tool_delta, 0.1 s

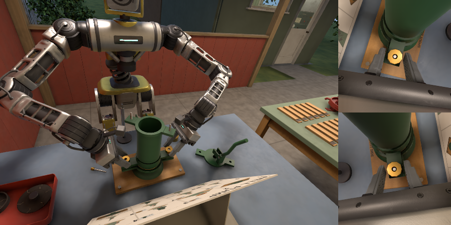R -102 486 374, 52 82 23, 41 0 -91, 38. L 55 485 435, -50 82 -26, -44 1 90, 38. Base. Camera 570, 6 58 81, 99 -11 0

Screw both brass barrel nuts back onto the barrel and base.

R501500500525500462500 L501502501525500463500 B500500500
